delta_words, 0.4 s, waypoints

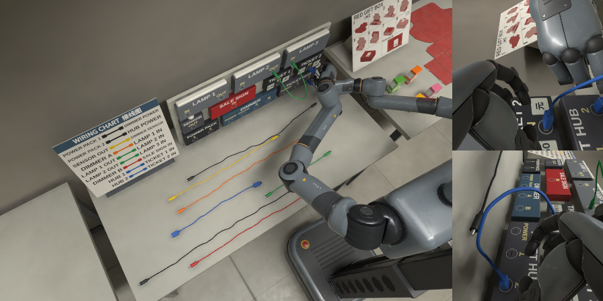R 457 1194 898, -48 57 66, -87 -23 -44, 15, tips 17 25 107, 26 67 109, 6 44 75, -13 41 67. L 397 1093 892, -38 61 69, -76 21 -61, 14, tips 17 -25 108, 26 -68 109, 6 -44 75, -13 -40 67. Base. Camera 1279, 0 90 43, 100 0 0

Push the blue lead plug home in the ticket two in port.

R open 1t500499500i500500500m500500500r500500499 L down 4 away 6 tipaway 0 close 1t500501500i500500500m500500500r500500500 B500500500
